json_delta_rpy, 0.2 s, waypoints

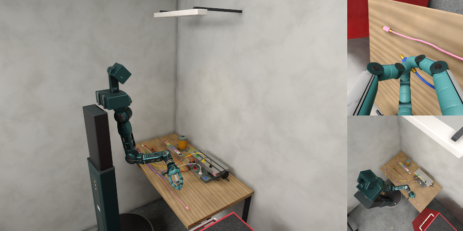R 251 -420 926, -5 -63 -78, 42 69 -59, 0, tips 0 3 144, 9 5 152, -9 5 151. Base. Camera -559 -1319 1940, 59 71 -37, 77 -64 2

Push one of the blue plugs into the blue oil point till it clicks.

{"arm": {"position": {"x": 27.1, "y": -2.4, "z": 6.1}, "rotation": {"roll": 6.4, "pitch": -8.1, "yaw": -6.5}, "grip": 0.33, "thumb": {"thumb_x": 0.0, "thumb_y": 20.2, "thumb_z": -17.8}, "index": {"index_x": -42.0, "index_y": -24.0, "index_z": -47.0}, "middle": {"middle_x": 41.0, "middle_y": -24.0, "middle_z": -45.1}}}
